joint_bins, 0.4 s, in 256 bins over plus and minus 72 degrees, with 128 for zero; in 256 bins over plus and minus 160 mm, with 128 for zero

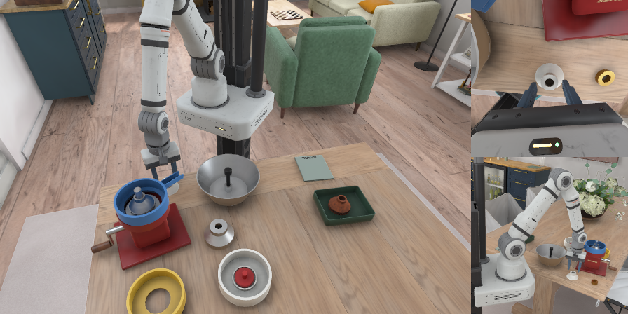R joints -10 31 127 0 22 -44, 465 68 58, 0 0 -100, 81 -59 0, 52. Torso joints 485. Base. Camera 972 600 756, -67 -35 -66, -47 88 0

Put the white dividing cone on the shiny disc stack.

128 133 128 128 124 128 120 128 128 128 128
